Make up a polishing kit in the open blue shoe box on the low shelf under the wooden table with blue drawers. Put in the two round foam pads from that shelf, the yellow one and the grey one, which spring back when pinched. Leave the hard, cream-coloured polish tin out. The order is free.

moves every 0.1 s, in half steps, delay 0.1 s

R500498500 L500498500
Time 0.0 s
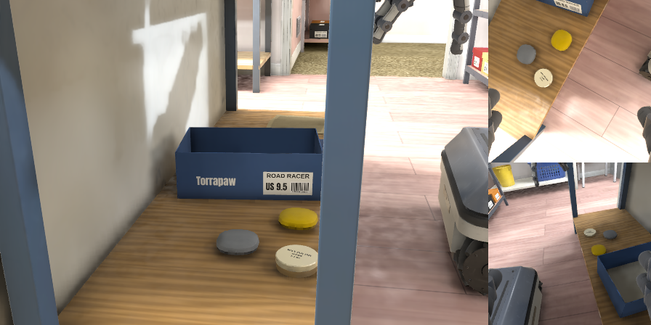C520 R586508579480542412404508526126t500425646i512574647m488574647e618482618 L568515443477595521594517529126t500575645i512426647m488426647e603462443

R500504500 L500502500
R502516500e500518500 L502516500e500518500
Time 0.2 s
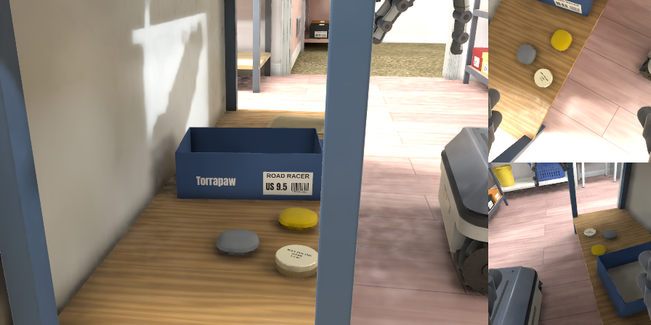C520 R585509579480542412404508526126t500425646i512574647m488574647e618482618 L568516443477595521594517529126t500575645i512426647m488426647e603462443

R502532500e500534500 L502534500e502536500
R500546500e500546500 L500546500e500548500
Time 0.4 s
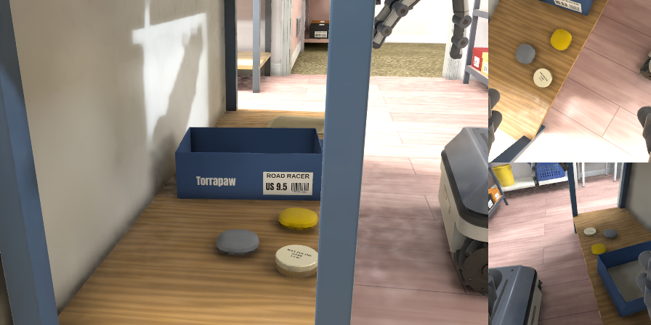C520 R586513579480542412404508526126t500425646i512574647m488574647e618486618 L568520443477595521594517529126t500575645i512426647m488426647e603466443

R500548500e500550500 L500548500e500548500
R500546500e500546500 L500546500e500546500
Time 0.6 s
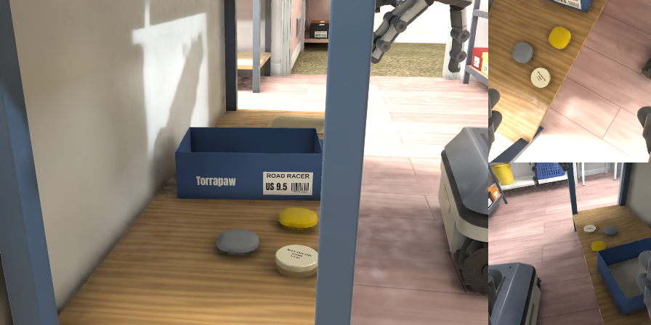C520 R586517579480542412404508526126t500425646i512574647m488574647e618489618 L568524443477595521594517529126t500575645i512426647m488426647e603469443

R502536500e500538500 L502536500e500538500
R502534500e500536500 L502532500e500536500
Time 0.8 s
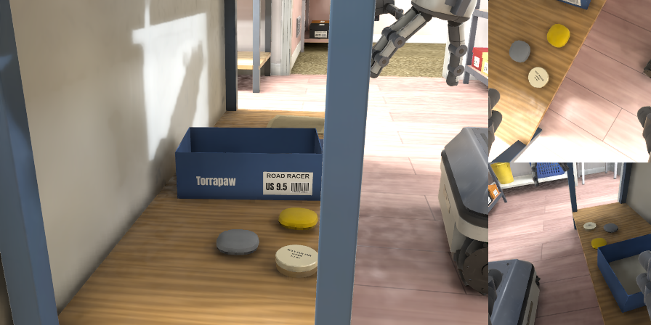C520 R585522579480542412404508526126t500425646i512574647m488574647e618494618 L568529443477595521594517529126t500575645i512426647m488426647e603474443

R500528500e500532500 L502528500e500534500
R500514500 L500516500
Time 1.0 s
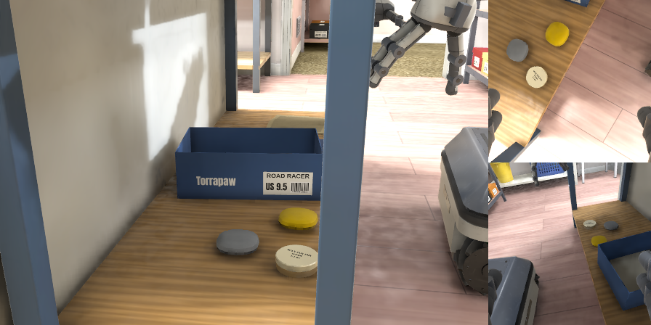C520 R586526579480542412404508526126t500425646i512574647m488574647e618499618 L568533443477595521594517529126t500575645i512426647m488426647e603479443

hold
hold
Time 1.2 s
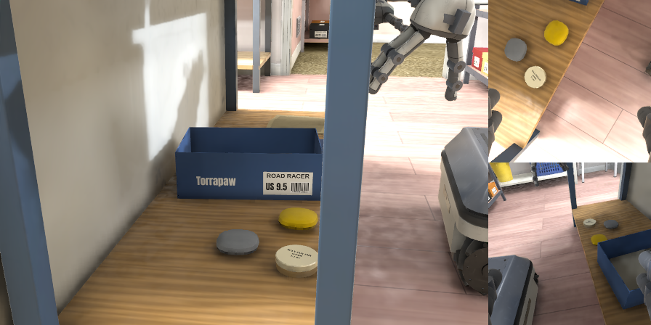C520 R586526579480543412404508526126t500425646i512574647m488574647e618500618 L568534443477595521594517529126t500575645i512426647m488426647e603480443

hold
hold
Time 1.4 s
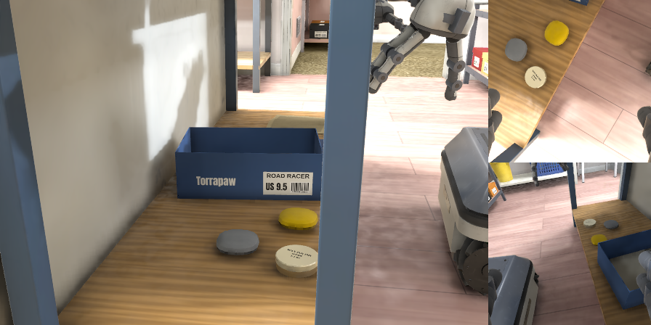C520 R586527579480542412404508526126t500425646i512574647m488574647e618500618 L568534443477595521594517529126t500575645i512426647m488426647e603480443

L494502501503498504500t500497500i500503500m500503500
L488506502508496509500t500489500i500511500m500511500
L479512506515494513500t500488500i500512500m500512500
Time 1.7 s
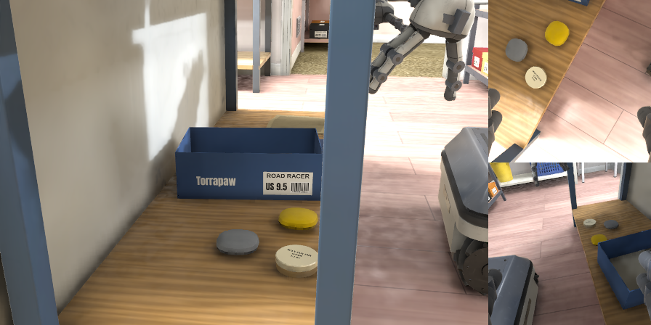C520 R586527579480542412404508526126t500425646i512574647m488574647e618500618 L567534443475594522594518530126t500574646i512428647m488428647e604481442

L469520510520492518500t500489500i500511500m500511500
L460526514524488520500t500492500i500504500m500504500
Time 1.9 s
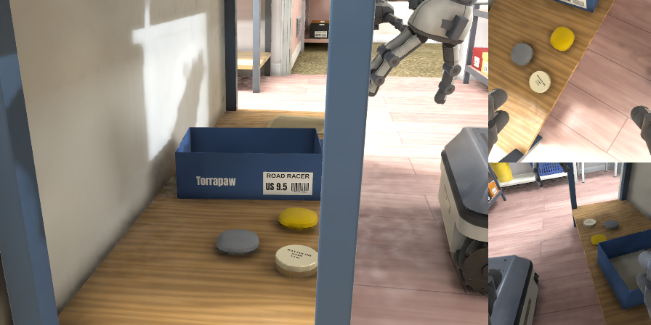C520 R586527579480542412404508526126t500425646i512574647m488574647e618500618 L565535444471592526593520532114t500566646i512435647m488435647e604483441

L456532517527486521500i500504500m500504500
L453538522526484519500t500501500i500502500m500502500
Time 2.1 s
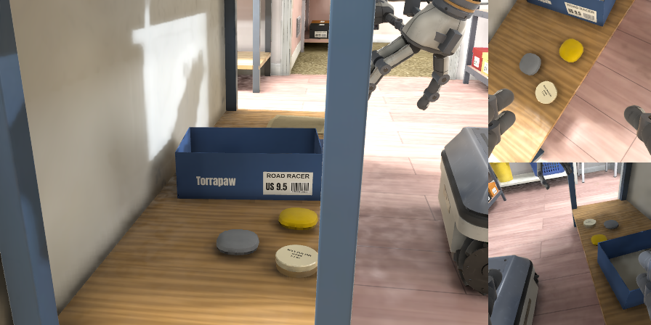C520 R586527579480542412404508526126t500425646i512574647m488574647e618500618 L561538446463587532590524538105t500561646i512439647m488439647e604487439

L451542528526482517500t500496502i500510501m500510501
L448550537525478515500t500499500i500502500m500502500
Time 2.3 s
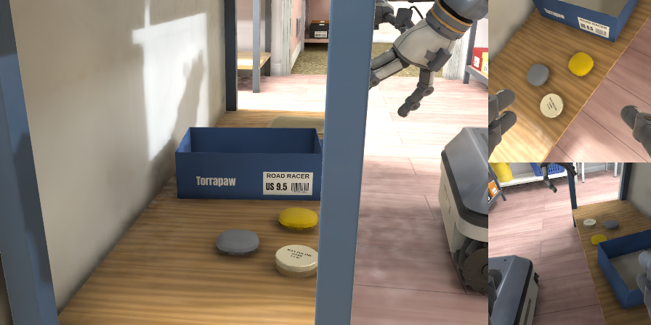C520 R586527579480542412404508526126t500425646i512574647m488574647e618500618 L555542448455581538585526545101t500559646i512441647m488441647e604493438

L448556545523474512500t500493500i500505500m500505500
L449562553520472508500t500484499i500512500m500512500
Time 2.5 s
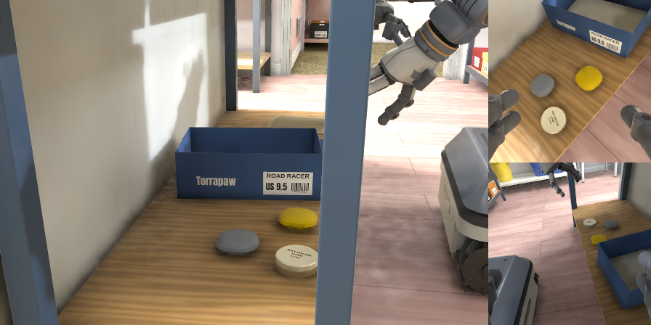C520 R586527579480543412404508526126t500425646i512574647m488574647e618500618 L549548452448574542580526554096t500558647i512445647m488445647e602500439

L453564560519470504500t500500499i500501500m500501500
L460568565516468499500t500505499i500496499m500496499
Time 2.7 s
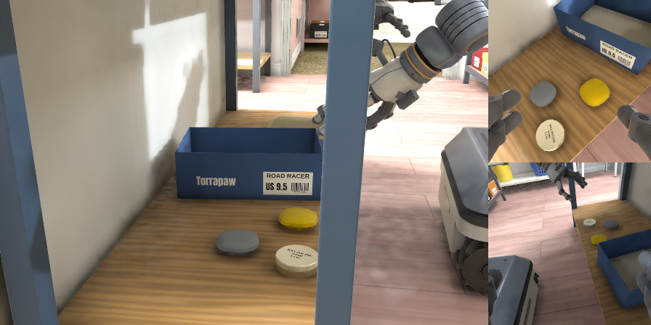C520 R586527579480543412404508526126t500425646i512574647m488574647e618500618 L543554457441569542573523564089t500553646i512447647m488447647e601508444

L466572566512466498500
L474578564509466496500
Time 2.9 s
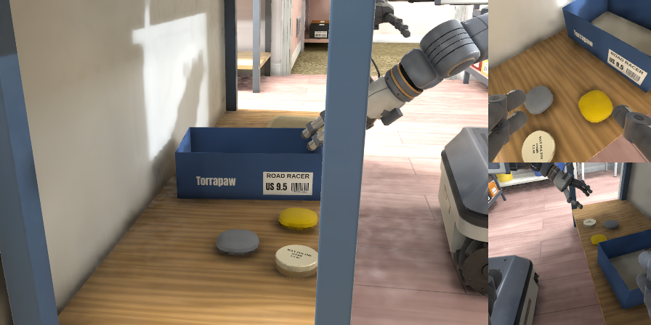C520 R586527579480543412404508526126t500425646i512574647m488574647e618500618 L538564466436567537563518576091t500555646i512447647m488447647e599518454

L481580559507470495500
L485582548505474495500
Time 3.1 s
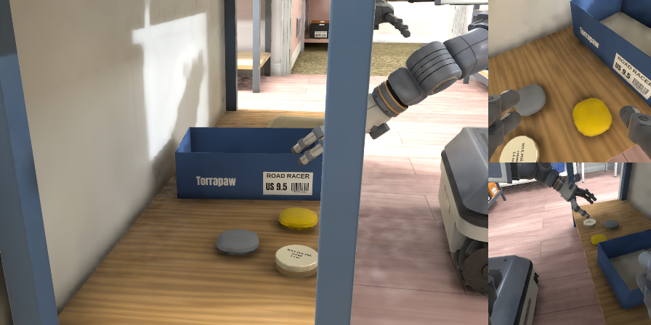C520 R586527579480543412404508526126t500425646i512574647m488574647e618500618 L535573472433567531553514584096t500558646i512444646m488444646e598525462

L491578538505478497500
L495562525504486499500
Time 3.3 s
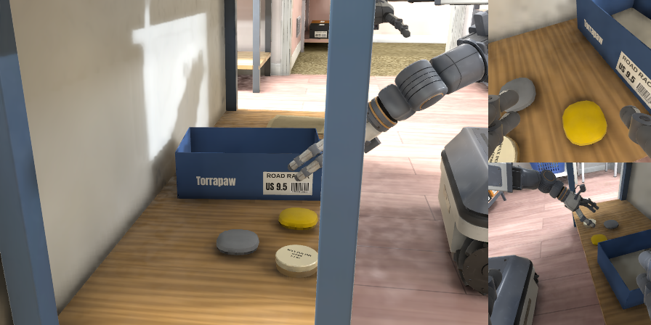C520 R586527579480543412404508526126t500425646i512574647m488574647e618500618 L533582477431567526545512588097t500558646i512444646m488444646e598532467

L499542515502492500500
L499520506
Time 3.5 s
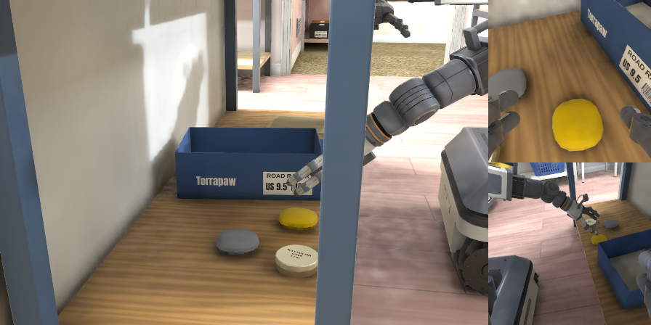C520 R586527579480543412404508526126t500425646i512574647m488574647e618500618 L533587479430567525542511590097t500558646i512444646m488444646e598534468

hold
hold
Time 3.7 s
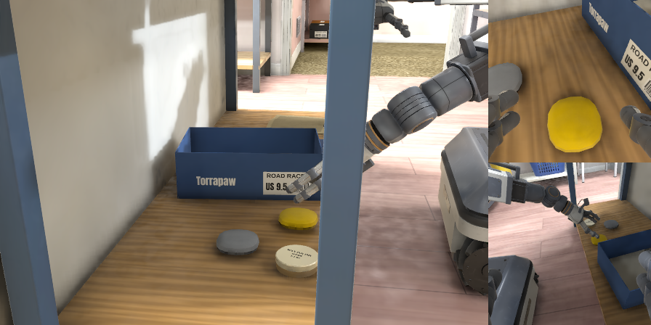C520 R586527579480542412404508526126t500425646i512574647m488574647e618500618 L533590480430567524540510591097t500558646i512444646m488444646e597537469

hold
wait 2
L500494500
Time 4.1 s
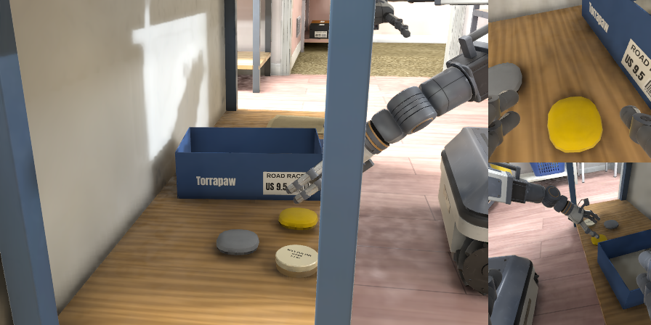C520 R586527579480542412404508526126t500425646i512574647m488574647e618500618 L533590480430567524541510591097t500558646i512444646m488444646e597536469

hold
hold
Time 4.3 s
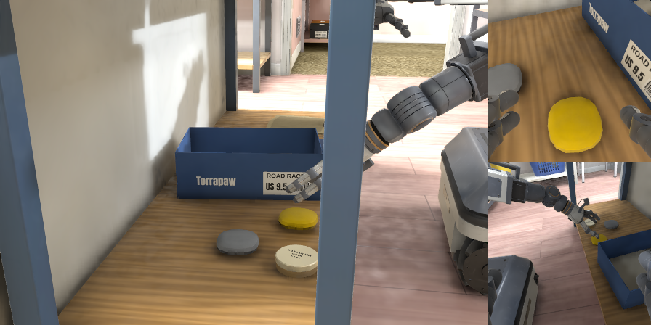C520 R586527579480542412404508526126t500425646i512574647m488574647e618500618 L533589480430567524541510591097t500558646i512444646m488444646e597536469

hold
L498512502500498500500
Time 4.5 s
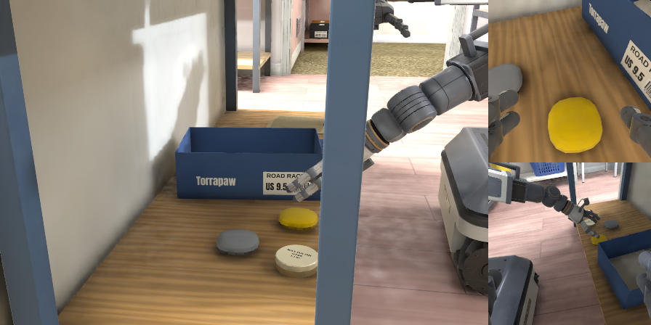C520 R586527579480542412404508526126t500425646i512574647m488574647e618500618 L533589480430567524541510591097t500558646i512444646m488444646e597536469

L495530505500496500500
L491550506502494500500
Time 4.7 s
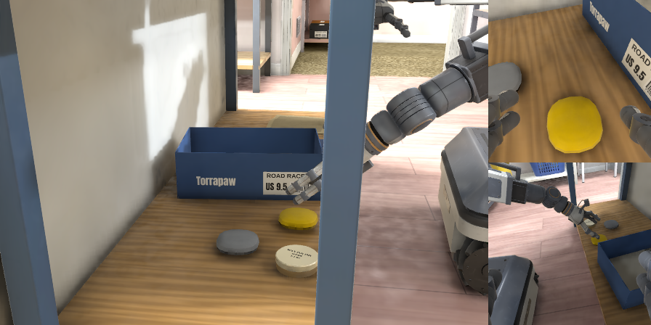C520 R586527579480542412404508526126t500425646i512574647m488574647e618500618 L533591480430567523540510591097t500558646i512444646m488444646e597537469

L489562508502496498500
L491556508499498496500
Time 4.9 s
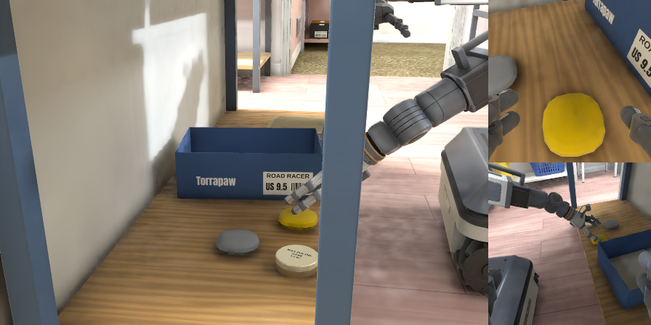C520 R586527579480542412404508526126t500425646i512574647m488574647e618500618 L531599481430568522538509592097t500558646i512444646m488444646e595544471

L495544503497498496500
L498532500
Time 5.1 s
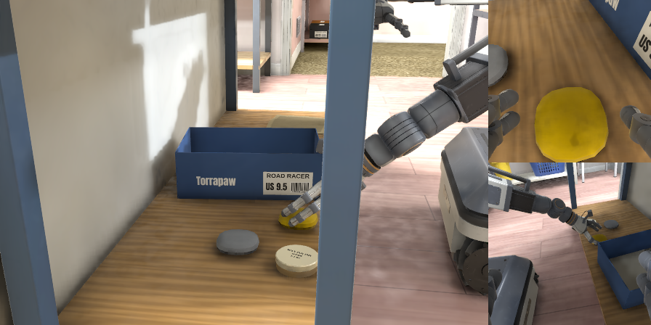C520 R586527579480542412404508526126t500425646i512574647m488574647e618500618 L530604481431569521537510592097t500558646i512444646m488444646e593548472

L498522500
L500510500
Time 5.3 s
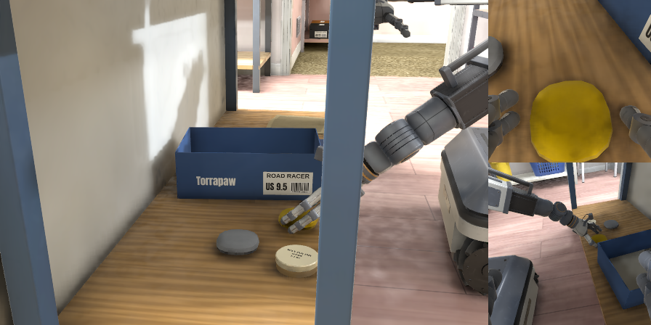C520 R586527579480542412404508526126t500425646i512574647m488574647e618500618 L530607481431569521537510592097t500558646i512444646m488444646e593550472

hold
hold
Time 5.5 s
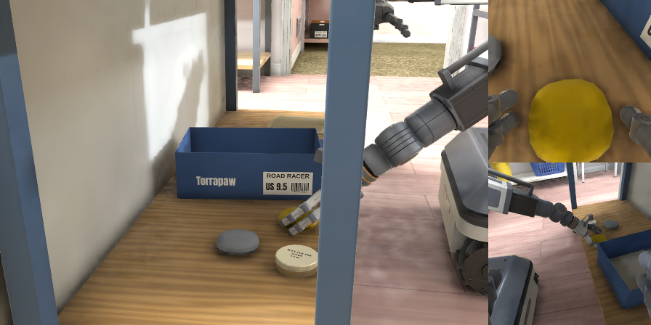C520 R586527579480542412404508526126t500425646i512574647m488574647e618500618 L530607481431569521537509592097t500558645i512444646m488444646e593551472

L500500500t500494500i500505500m500505500
L500496500t500486500i500513500m500513500
L500494500i500513500m500513500
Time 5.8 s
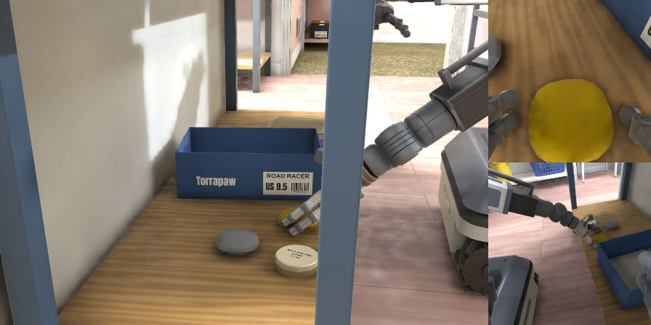C520 R586527579480542412404508526126t500425646i512574647m488574647e618500618 L530607481431569521537509592094t500556645i512446646m488446646e593551471

L500492500t500491500i500513500m500513500
Lt500496500i500506500m500506500
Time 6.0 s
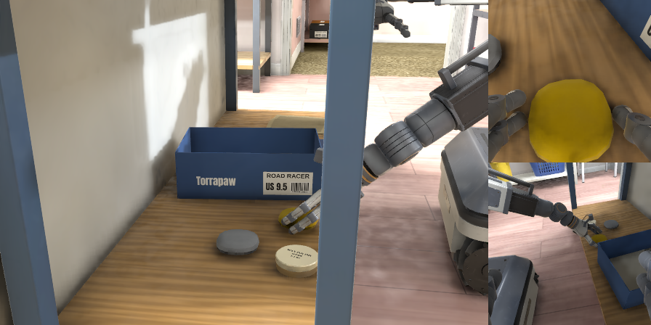C520 R586527579480542412404508526126t500425646i512574647m488574647e618500618 L530607481431569521537509592077t500547645i512453646m488453646e593550472

Lt500497500i500505500m500505500
Lt500495500
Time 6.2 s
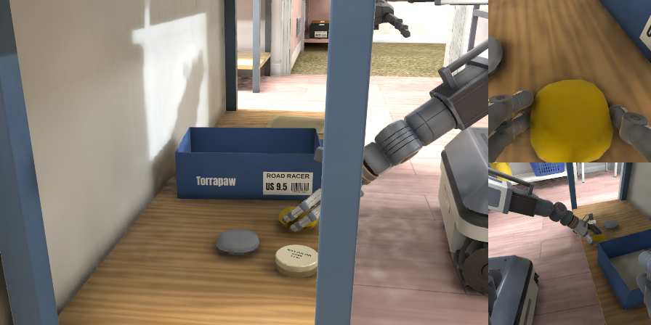C520 R586527579480542412404508526126t500425646i512574647m488574647e618500618 L530607481431569521537510592070t500545646i512459646m488458646e593550472

Lt500501500i500504500m500505500
Lt500495500i500509500m500510500
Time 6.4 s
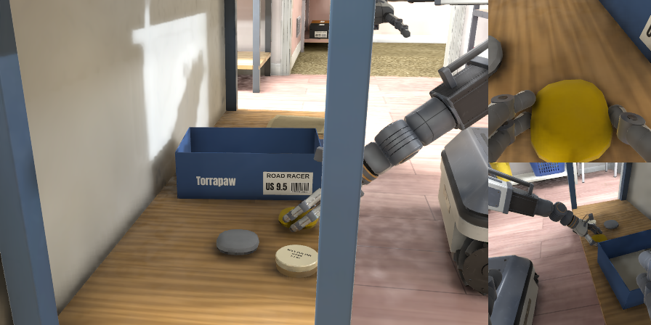C520 R586527579480542412404508526126t500425646i512574647m488574647e618500618 L530607481431569521537510592068t500544646i512460646m488458646e593550472

L500496500t500491499i500512499m500513499
L500486500m500512499
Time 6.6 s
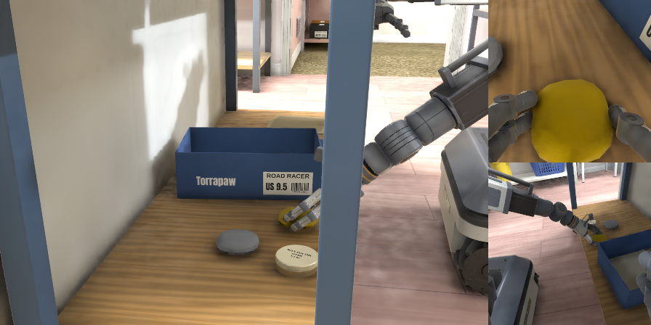C520 R586527579480542412404508526126t500425646i512574647m488574647e618500618 L530607481431569521537510592064t500544646i512464646m488462646e593550472

L498472502t500491499i500508499m500510499
L494456509
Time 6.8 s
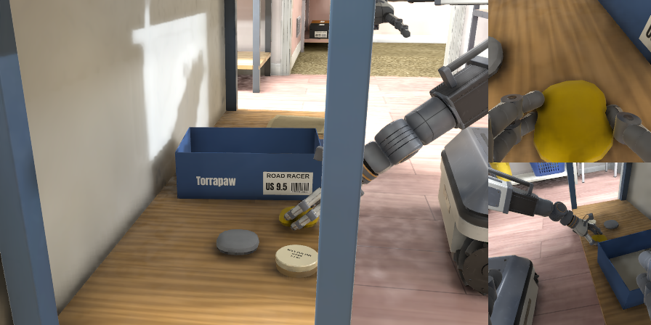C520 R586527579480542412404508526126t500425646i512574647m488574647e618500618 L530605481431569521537510592054t500539645i512470646m488466646e593548472

L487446515502502502500t500496500
L480440520503502504500t500497500i500502501m500505500
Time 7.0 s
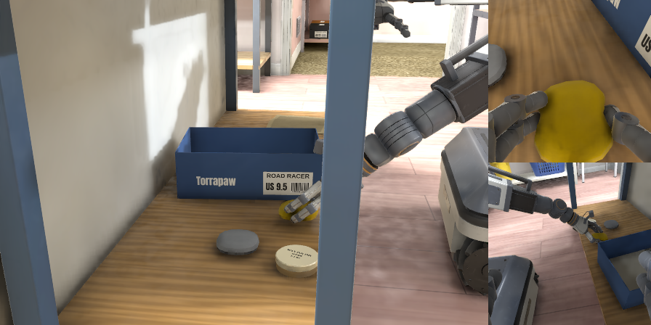C520 R586527579480542412404508526126t500425646i512574647m488574647e618500618 L529600483431569521537510592051t500538645i512472646m488468646e592543473

L478444523503502504500t500498500
L482456520t500499500i500500501m500504500
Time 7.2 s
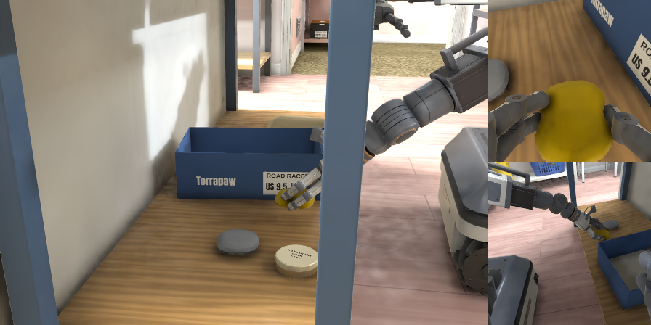C520 R586527579480542412404508526126t500425646i512574647m488574647e618500618 L527594485430568522538509592051t500538645i512473646m488468646e591539474

L487470515500502502500
L494484509
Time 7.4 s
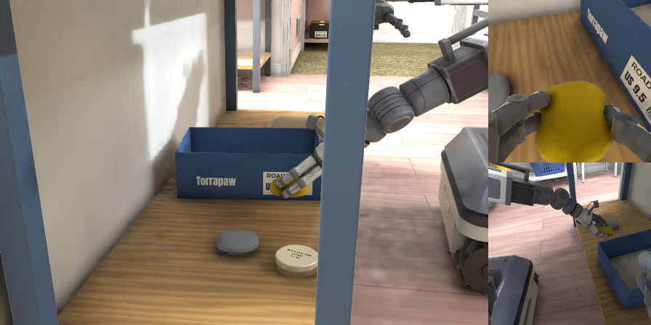C520 R586527579480542412404508526126t500425646i512574647m488574647e618500618 L525591486430568522538509592051t500539645i512473647m488468647e590538475

L498494502500500502500m500504500
Lt500498500
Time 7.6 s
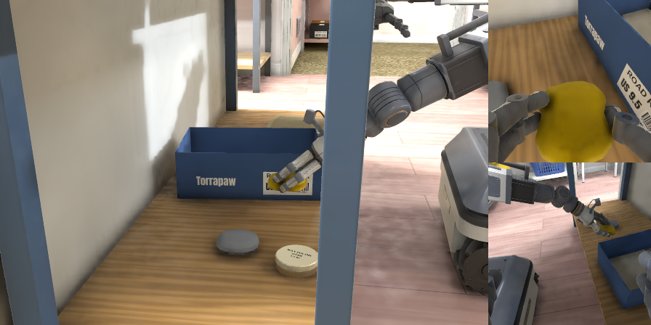C520 R586527579480542412404508526126t500425646i512574647m488574647e618500618 L524589487430567523539509592052t500540645i512472647m488468647e590536476

Lm500503500
L500496500t500499500
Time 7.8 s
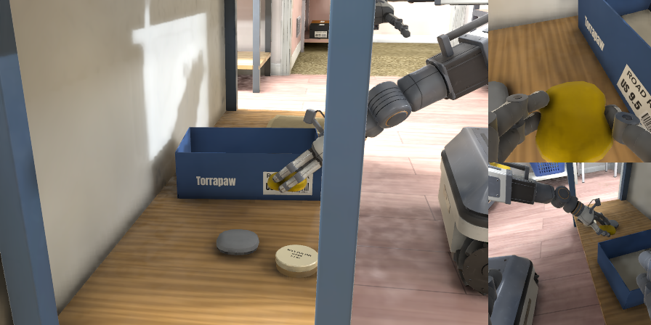C520 R586527579480542412404508526126t500425646i512574647m488574647e618500618 L524589487429567523539509592053t500540645i512472647m488468647e590537476

L493484507
L485470519502502502500
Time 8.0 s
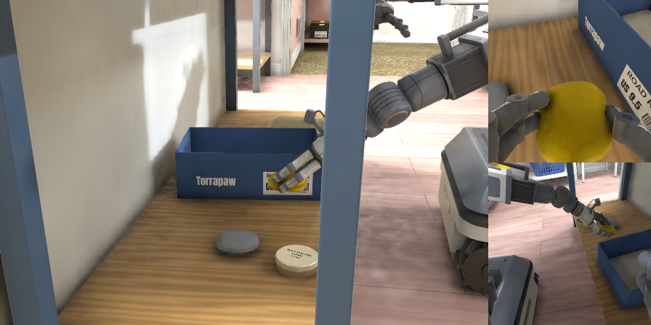C520 R586527579480542412404508526126t500425646i512574647m488574647e618500618 L524589488429567523539509592053t500540646i512472647m488468647e589536476

L472452534503504504500
L461438549501504504500
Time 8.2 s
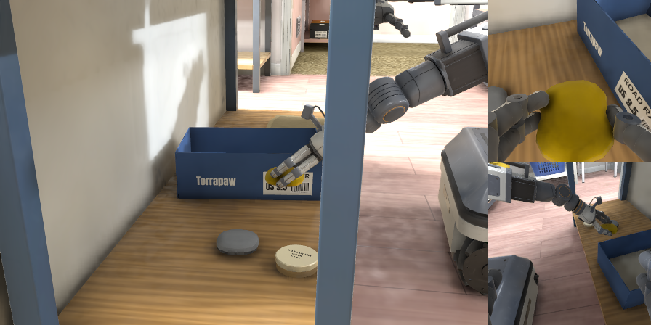C520 R586527579480542412404508526126t500425646i512574647m488574647e618500618 L522585490429566524539509592054t500541646i512472647m488468647e587533478

L454436564500506502500
L452444577500506502500
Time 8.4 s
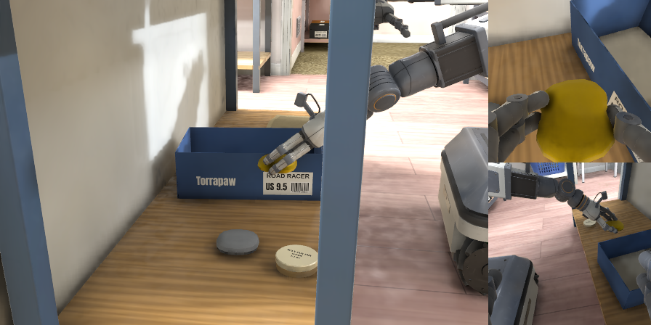C520 R586527579480542412404508526126t500425646i512574647m488574647e618500618 L519580494429566525540509591054t500541646i512472647m488468647e585530480

L450458586500506502500
L451474593498506502500
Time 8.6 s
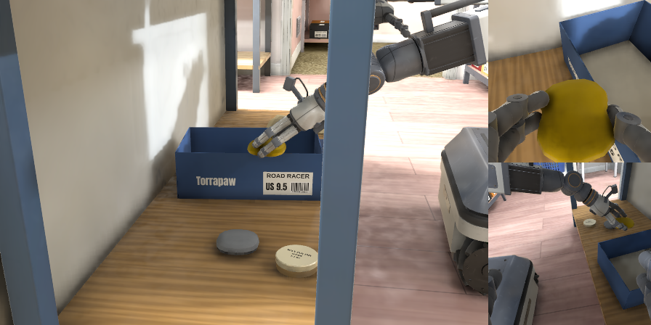C520 R586527579480542412404508526126t500425646i512574647m488574647e618500618 L512573505429565527543510590054t500541646i512472647m488468647e578525489

L452494595498506502500
L452512595498504502500
